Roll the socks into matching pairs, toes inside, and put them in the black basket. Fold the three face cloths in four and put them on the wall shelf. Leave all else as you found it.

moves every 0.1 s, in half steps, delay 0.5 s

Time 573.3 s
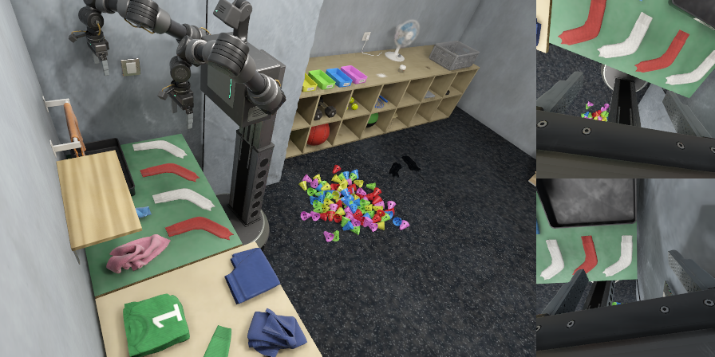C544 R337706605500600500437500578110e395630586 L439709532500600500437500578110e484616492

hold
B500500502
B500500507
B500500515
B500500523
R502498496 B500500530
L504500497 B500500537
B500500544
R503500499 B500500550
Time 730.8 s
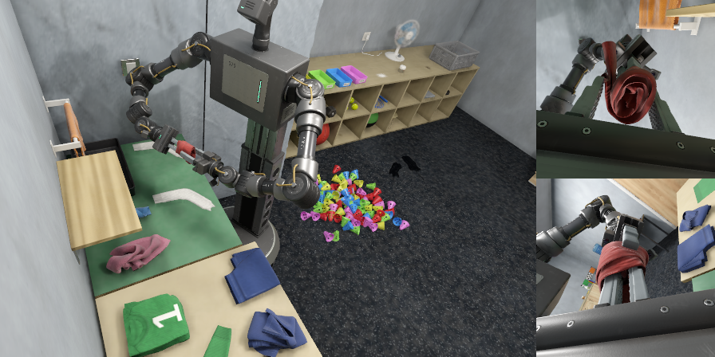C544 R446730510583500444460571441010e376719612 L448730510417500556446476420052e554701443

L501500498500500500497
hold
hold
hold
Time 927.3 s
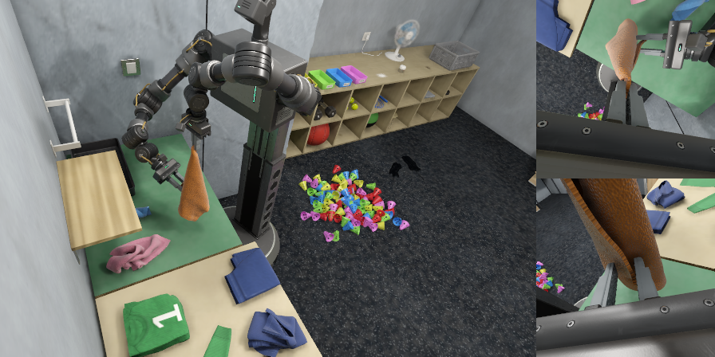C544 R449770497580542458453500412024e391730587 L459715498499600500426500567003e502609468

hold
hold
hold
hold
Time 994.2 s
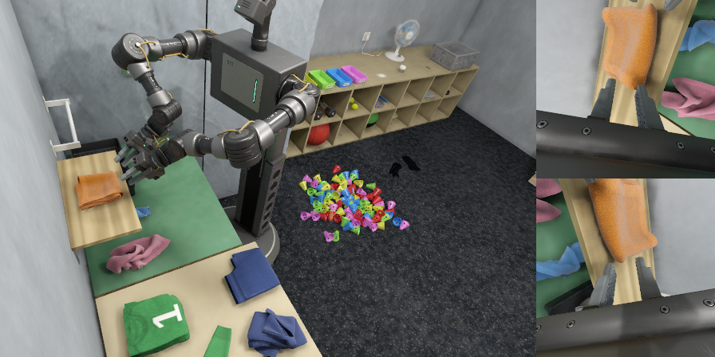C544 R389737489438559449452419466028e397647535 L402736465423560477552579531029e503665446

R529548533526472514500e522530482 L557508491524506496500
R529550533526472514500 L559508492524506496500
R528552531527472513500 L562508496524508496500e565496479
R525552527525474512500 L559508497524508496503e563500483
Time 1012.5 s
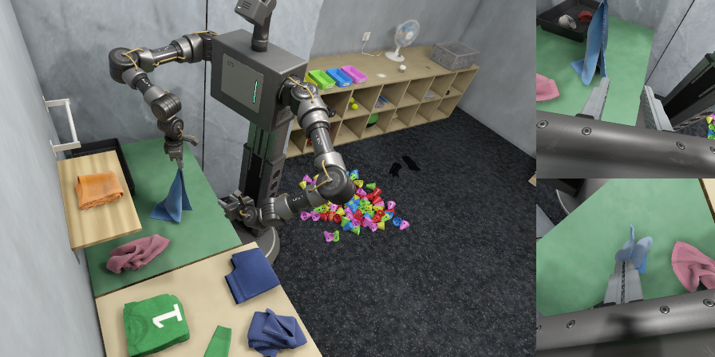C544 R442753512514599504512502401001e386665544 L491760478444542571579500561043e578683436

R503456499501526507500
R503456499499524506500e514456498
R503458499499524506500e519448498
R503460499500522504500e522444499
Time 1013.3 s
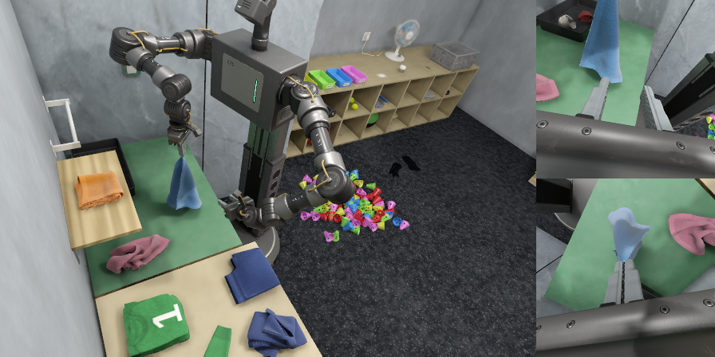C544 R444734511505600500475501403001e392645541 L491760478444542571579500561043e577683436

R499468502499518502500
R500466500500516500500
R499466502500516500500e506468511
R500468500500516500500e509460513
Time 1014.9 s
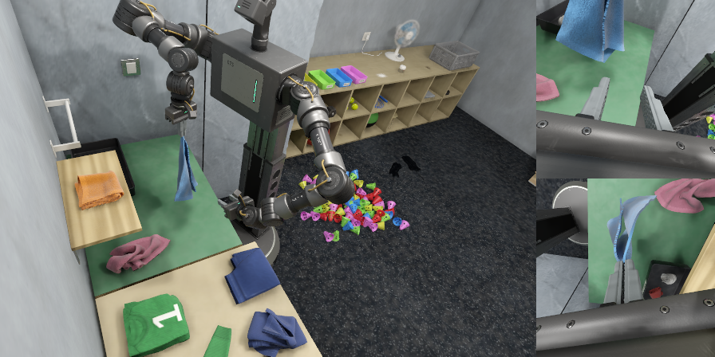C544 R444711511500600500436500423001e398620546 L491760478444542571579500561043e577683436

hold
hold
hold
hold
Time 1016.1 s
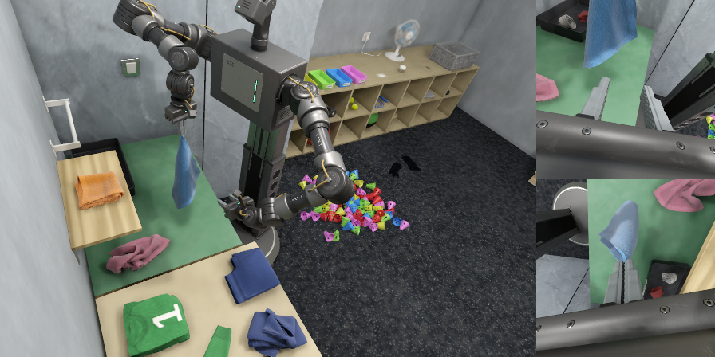C544 R444710511500600500436500424001e398619547 L491760478444542571579500561043e577683436

hold
hold
hold
hold
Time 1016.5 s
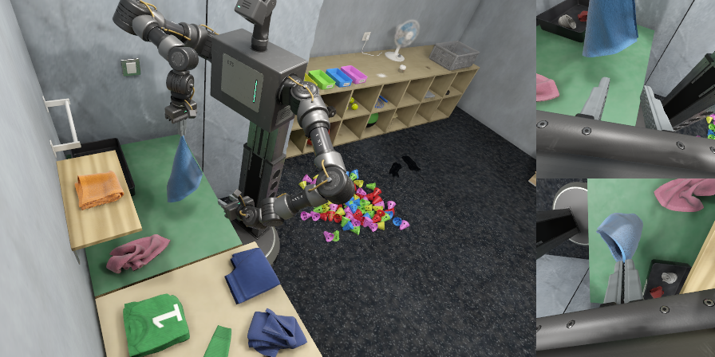C544 R444710511500600500436500424001e398619547 L491760478444542571579500561043e577683436

hold
hold
hold
hold
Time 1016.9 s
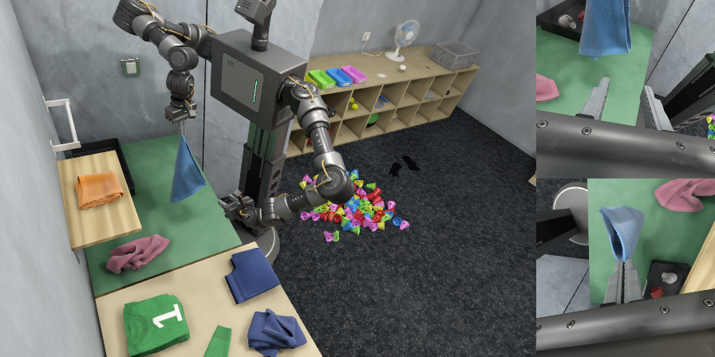C544 R444710511500600500436500424001e398619547 L491760478444542571579500561043e577683436

hold
hold
hold
hold
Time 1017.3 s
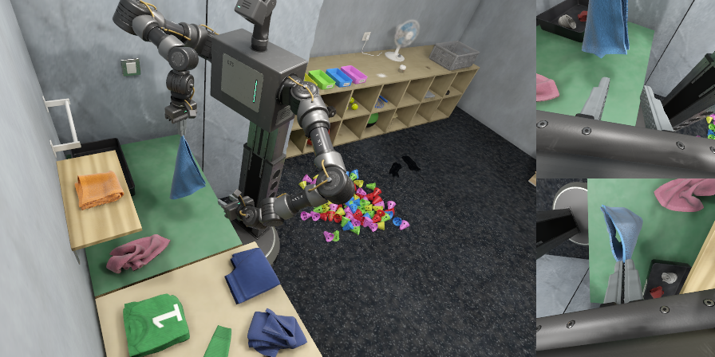C544 R444710511500600500436500424001e398619547 L491760478444542571579500561043e577683436

hold
hold
hold
hold
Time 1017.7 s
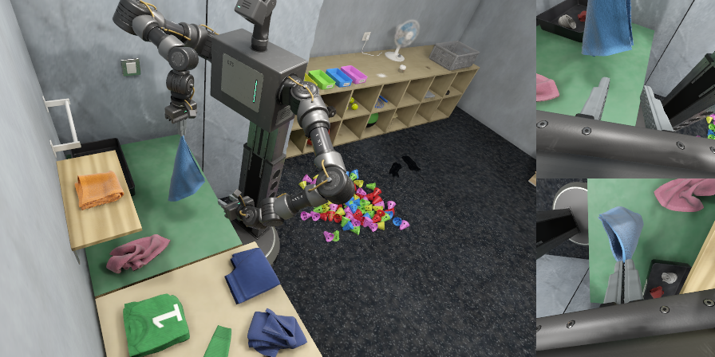C544 R444710511500600500436500424001e398619547 L491760478444542571579500561043e577683436

hold
hold
hold
hold
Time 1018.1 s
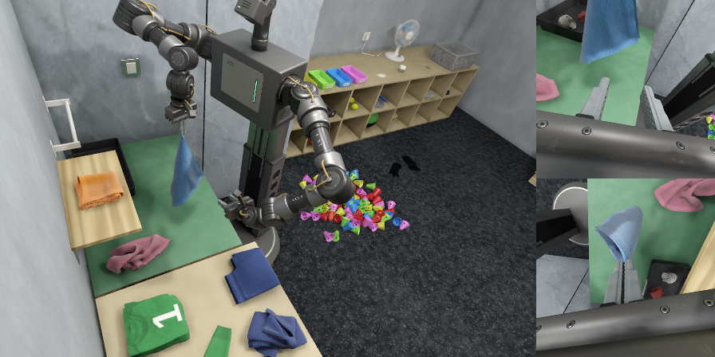C544 R444710511500600500436500424001e398619547 L491760478444542571579500561043e577683436

hold
hold
hold
hold
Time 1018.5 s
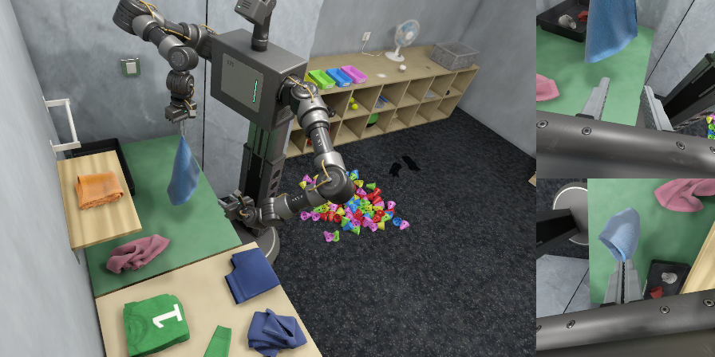C544 R444710511500600500436500424001e398619547 L491760478444542571579500561043e577683436

hold
hold
hold
hold
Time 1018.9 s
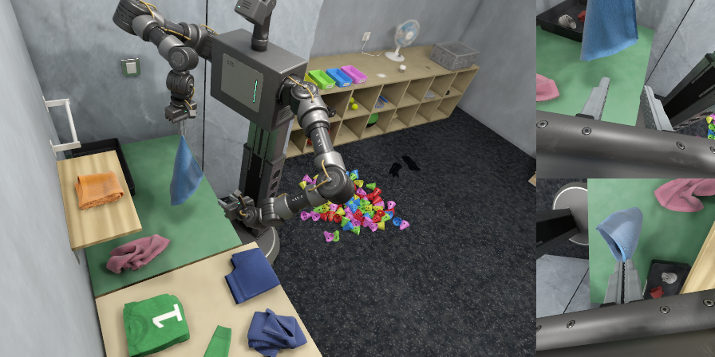C544 R444710511500600500436500424001e398619547 L491760478444542571579500561043e577683436

hold
hold
hold
hold
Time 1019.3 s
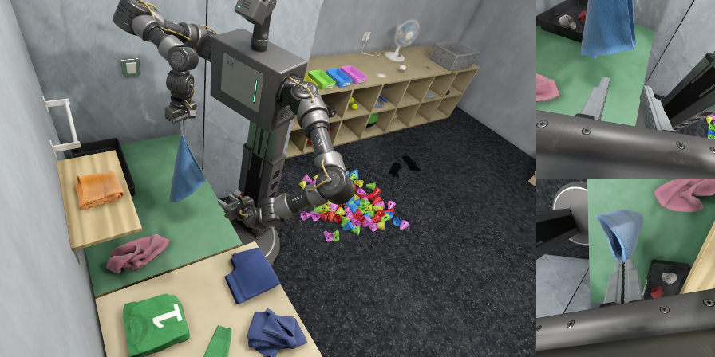C544 R444710511500600500436500424001e398619547 L491760478444542571579500561043e577683436

hold
hold
hold
hold
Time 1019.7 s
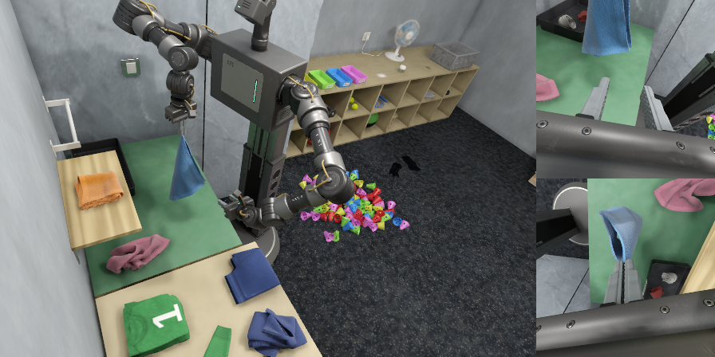C544 R444710511500600500436500424001e398619547 L491760478444542571579500561043e577683436

hold
hold
hold
hold
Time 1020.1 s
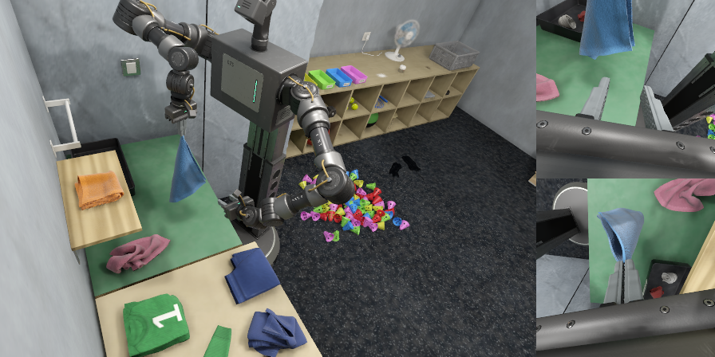C544 R444710511500600500436500424001e398619547 L491760478444542571579500561043e577683436

hold
hold
hold
hold
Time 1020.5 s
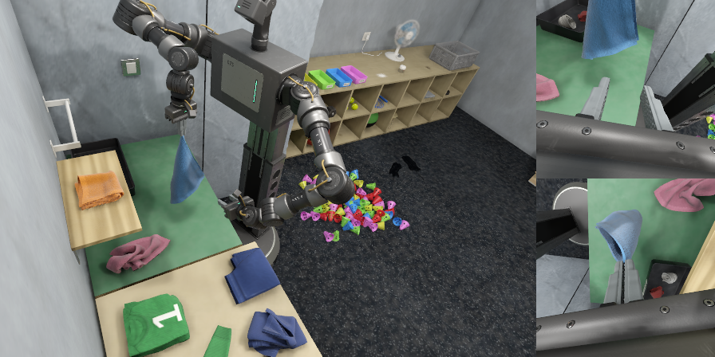C544 R444710511500600500436500424001e398619547 L491760478444542571579500561043e577683436

hold
hold
hold
hold
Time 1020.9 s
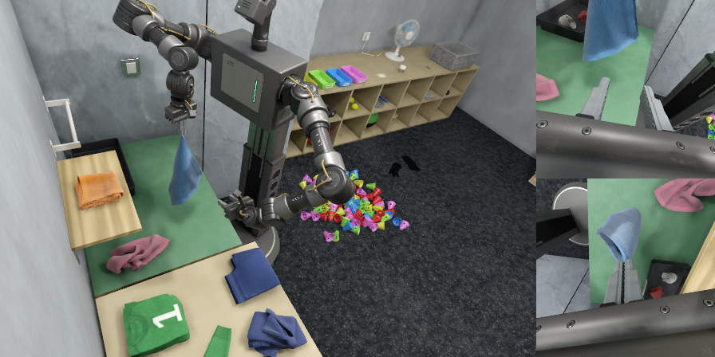C544 R444710511500600500436500424001e398619547 L491760478444542571579500561043e577683436

hold
hold
hold
hold
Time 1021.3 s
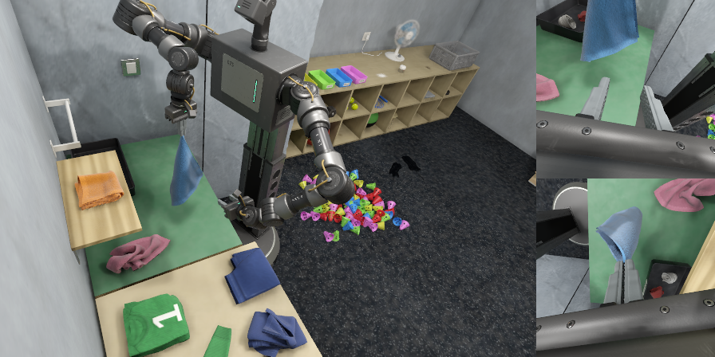C544 R444710511500600500436500424001e398619547 L491760478444542571579500561043e577683436

hold
hold
hold
hold
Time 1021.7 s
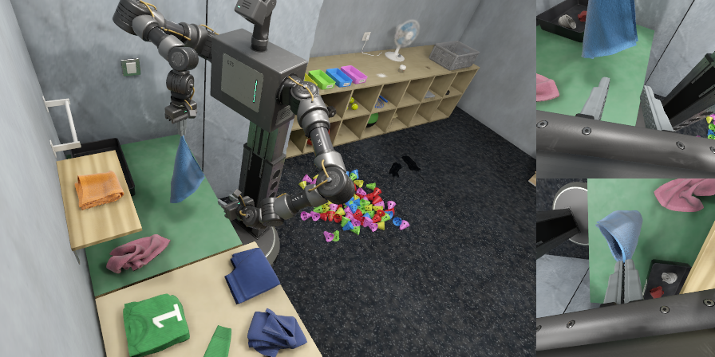C544 R444710511500600500436500424001e398619547 L491760478444542571579500561043e577683436

hold
hold
hold
hold
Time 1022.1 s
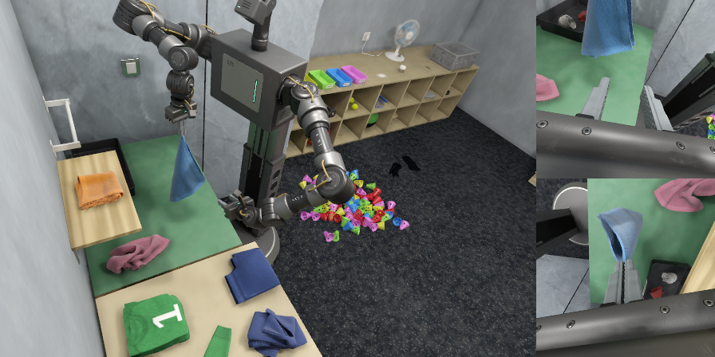C544 R444710511500600500436500424001e398619547 L491760478444542571579500561043e577683436

hold
hold
hold
hold
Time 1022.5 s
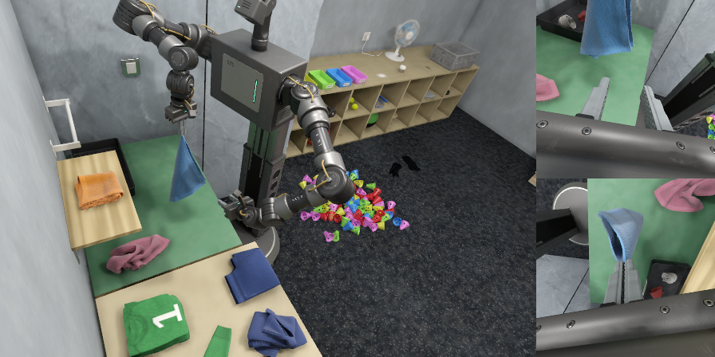C544 R444710511500600500436500424001e398619547 L491760478444542571579500561043e577683436

hold
hold
hold
hold
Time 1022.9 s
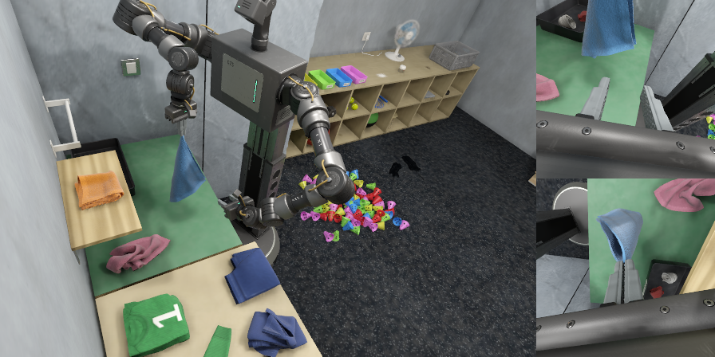C544 R444710511500600500436500424001e398619547 L491760478444542571579500561043e577683436

hold
hold
hold
hold
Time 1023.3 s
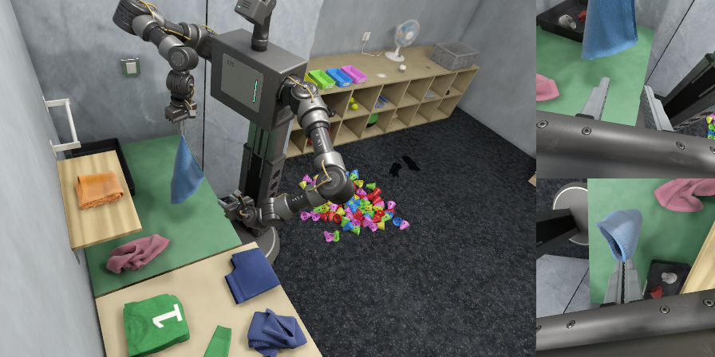C544 R444710511500600500436500424001e398619547 L491760478444542571579500561043e577683436

hold
hold
hold
hold
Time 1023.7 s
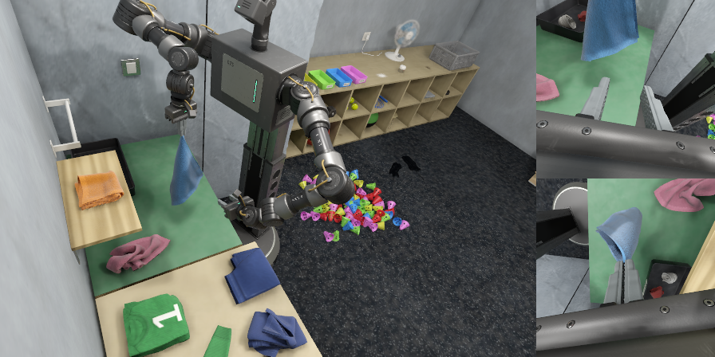C544 R444710511500600500436500424001e398619547 L491760478444542571579500561043e577683436

hold
hold
hold
hold
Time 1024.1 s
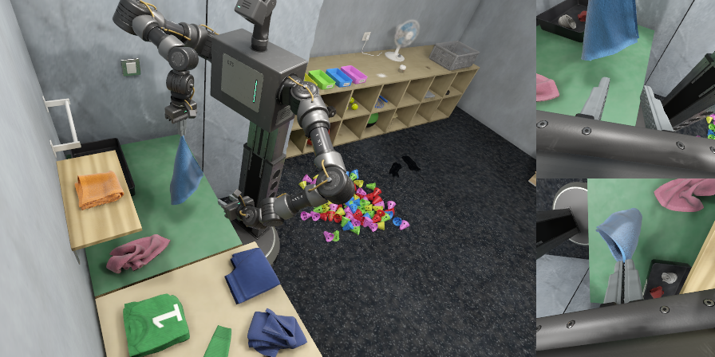C544 R444710511500600500436500424001e398619547 L491760478444542571579500561043e577683436

hold
hold
hold
hold
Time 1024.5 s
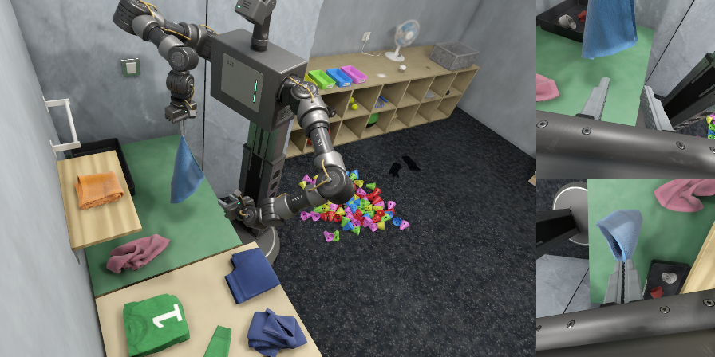C544 R444710511500600500436500424001e398619547 L491760478444542571579500561043e577683436

hold
hold
hold
hold
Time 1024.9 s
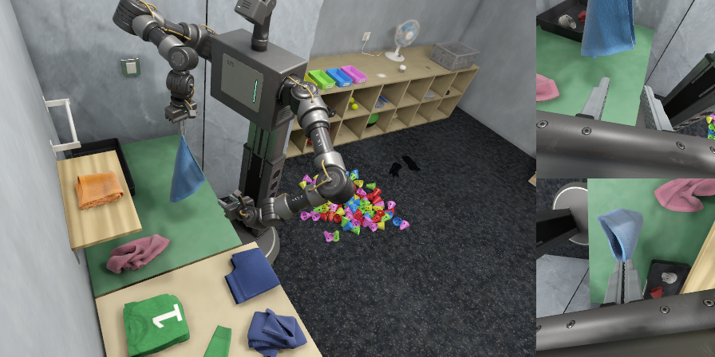C544 R444710511500600500436500424001e398619547 L491760478444542571579500561043e577683436

hold
hold
hold
hold
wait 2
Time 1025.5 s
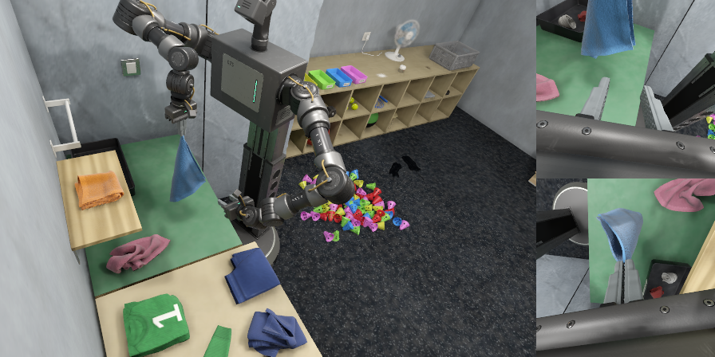C544 R444710511500600500436500424001e398619547 L491760478444542571579500561043e577683436

hold
hold
hold
hold
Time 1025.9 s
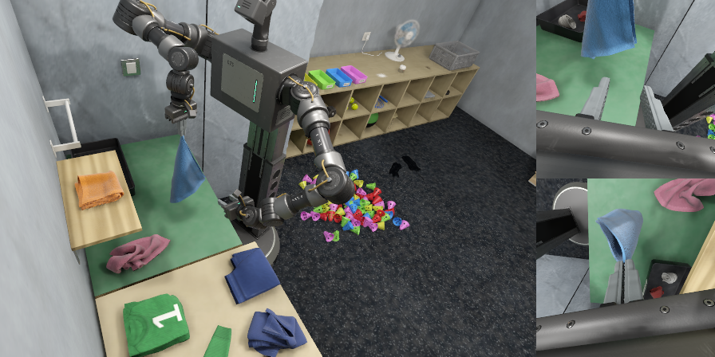C544 R444710511500600500436500424001e398619547 L491760478444542571579500561043e577683436

hold
hold
hold
hold
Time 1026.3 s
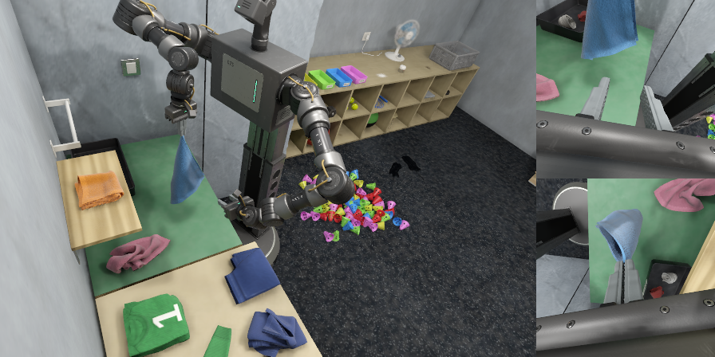C544 R444710511500600500436500424001e398619547 L491760478444542571579500561043e577683436

hold
hold
hold
hold
hold
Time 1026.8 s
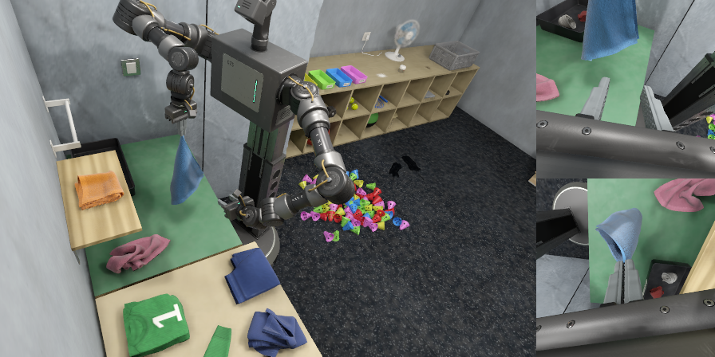C544 R444710511500600500436500424001e398619547 L491760478444542571579500561043e577683436

hold
hold
hold
hold
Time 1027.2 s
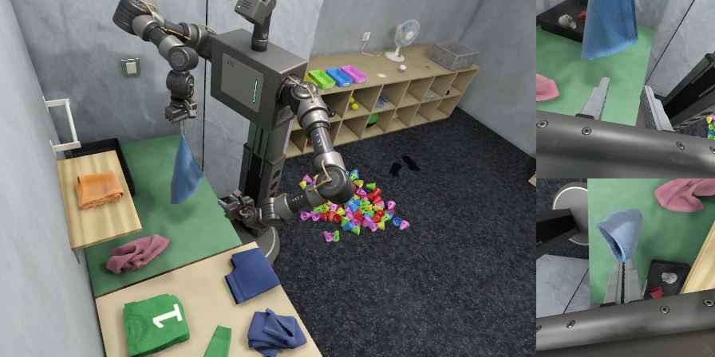C544 R444710511500600500436500424001e398619547 L491760478444542571579500561043e577683436

hold
hold
hold
hold
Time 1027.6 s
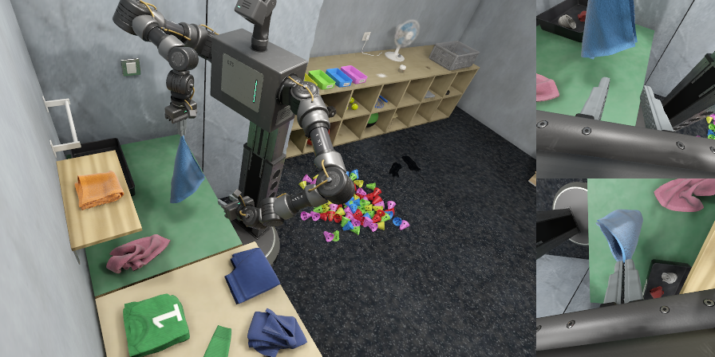C544 R444710511500600500436500424001e398619547 L491760478444542571579500561043e577683436

hold
hold
hold
hold
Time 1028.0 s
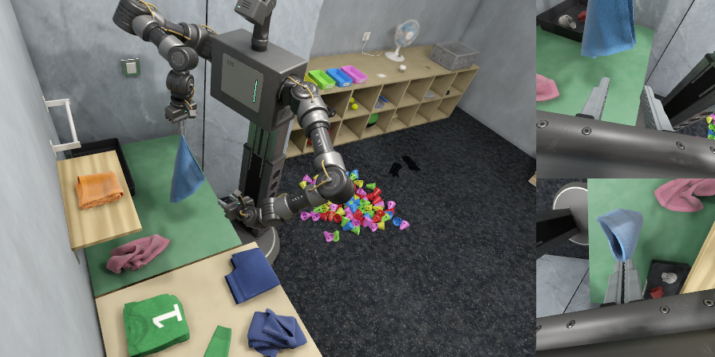C544 R444710511500600500436500424001e398619547 L491760478444542571579500561043e577683436

hold
hold
hold
hold
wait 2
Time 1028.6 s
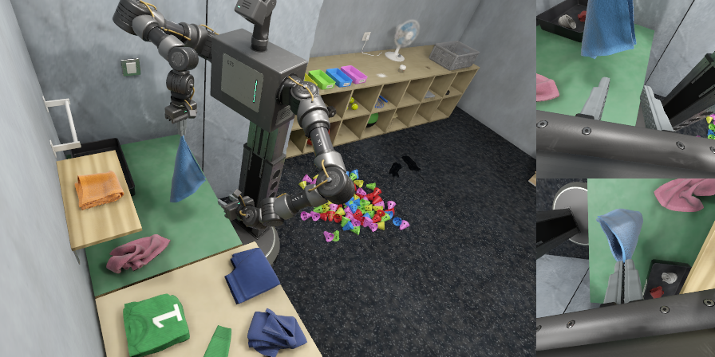C544 R444710511500600500436500424001e398619547 L491760478444542571579500561043e577683436

hold
hold
hold
hold
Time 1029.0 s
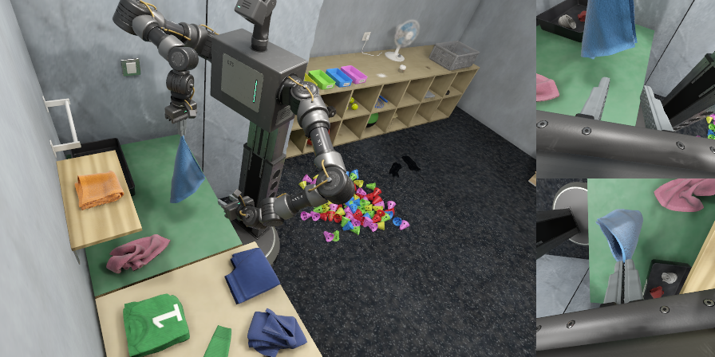C544 R444710511500600500436500424001e398619547 L491760478444542571579500561043e577683436

hold
hold
hold
hold
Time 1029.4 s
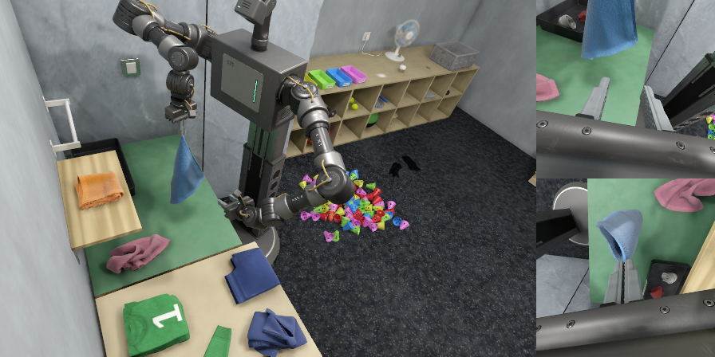C544 R444710511500600500436500424001e398619547 L491760478444542571579500561043e577683436

hold
hold
hold
hold
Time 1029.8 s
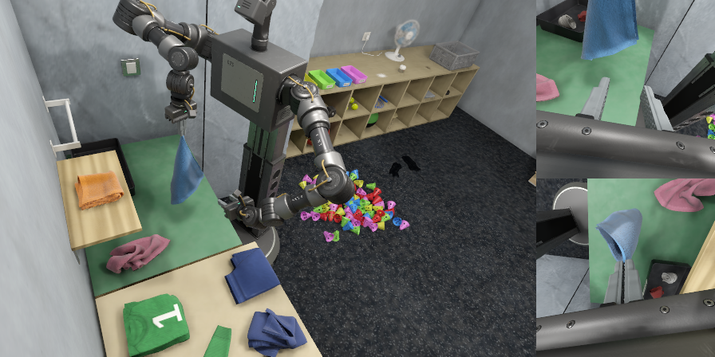C544 R444710511500600500436500424001e398619547 L491760478444542571579500561043e577683436

hold
hold
hold
hold
hold
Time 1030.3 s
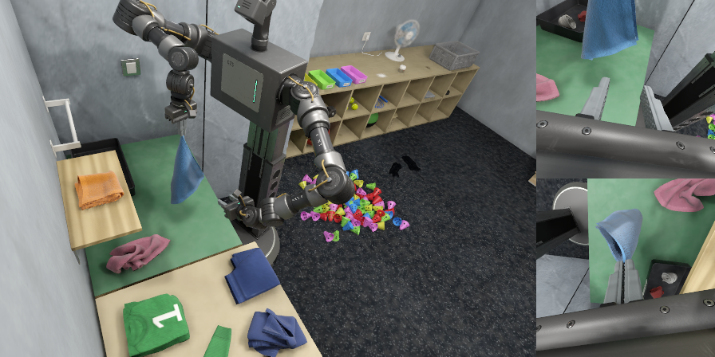C544 R444710511500600500436500424001e398619547 L491760478444542571579500561043e577683436

hold
hold
hold
hold
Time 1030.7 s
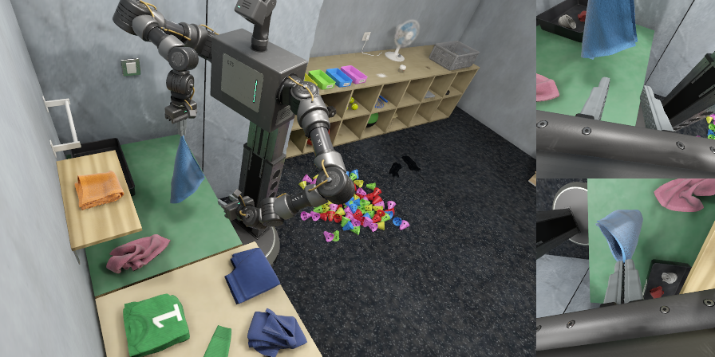C544 R444710511500600500436500424001e398619547 L491760478444542571579500561043e577683436

hold
hold
hold
hold
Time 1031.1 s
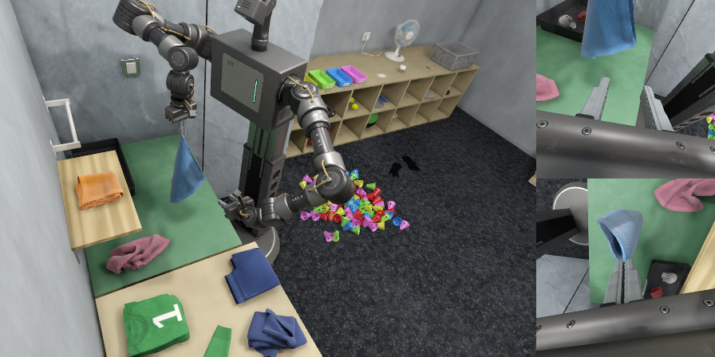C544 R444710511500600500436500424001e398619547 L491760478444542571579500561043e577683436

hold
hold
hold
hold
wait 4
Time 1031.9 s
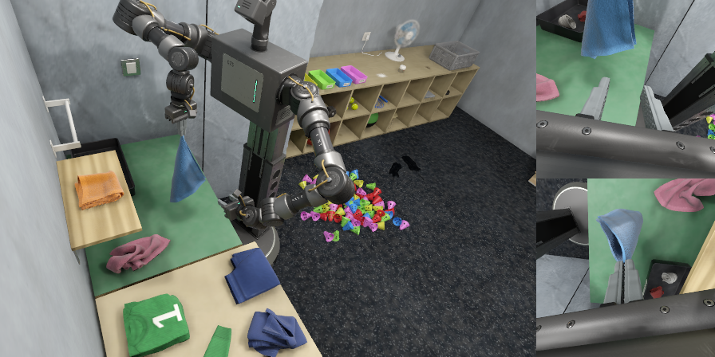C544 R444710511500600500436500424001e398619547 L491760478444542571579500561043e577683436

hold
hold
hold
hold
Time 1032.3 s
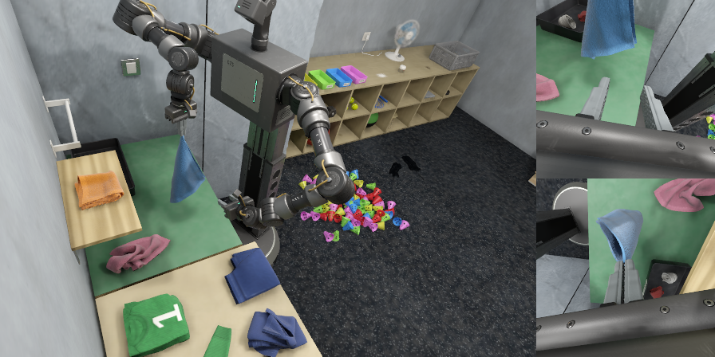C544 R444710511500600500436500424001e398619547 L491760478444542571579500561043e577683436

hold
hold
hold
hold
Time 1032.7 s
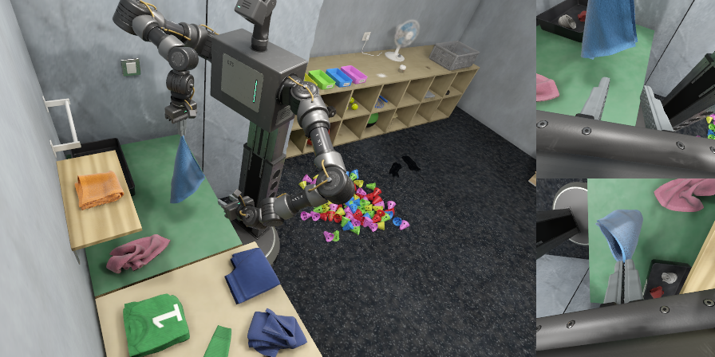C544 R444710511500600500436500424001e398619547 L491760478444542571579500561043e577683436

hold
hold
hold
hold
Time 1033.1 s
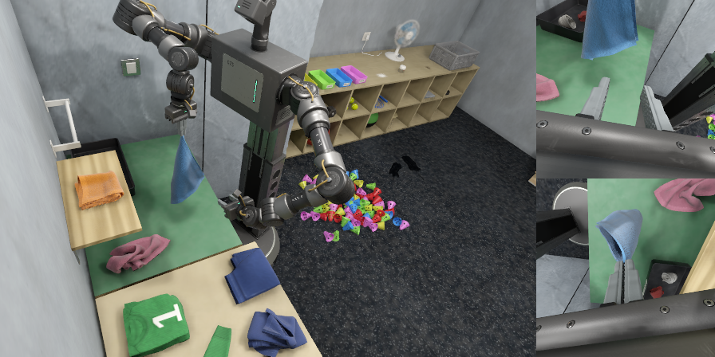C544 R444710511500600500436500424001e398619547 L491760478444542571579500561043e577683436

hold
hold
hold
hold
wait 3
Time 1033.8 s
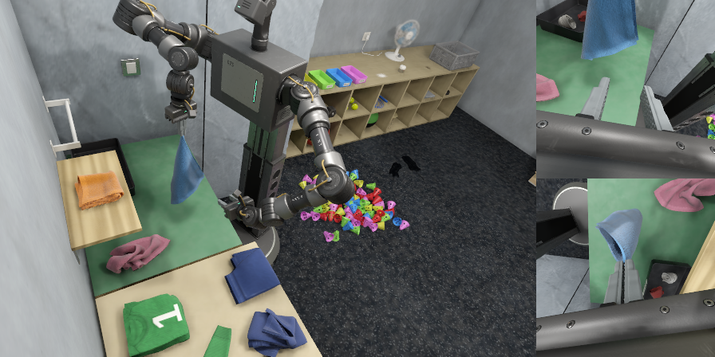C544 R444710511500600500436500424001e398619547 L491760478444542571579500561043e577683436

hold
hold
hold
hold
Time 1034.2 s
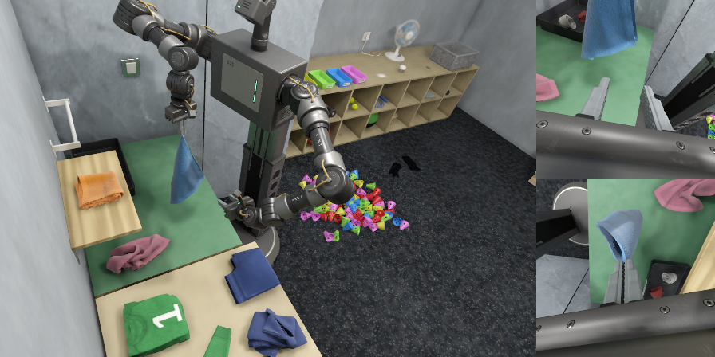C544 R444710511500600500436500424001e398619547 L491760478444542571579500561043e577683436

hold
hold
hold
hold
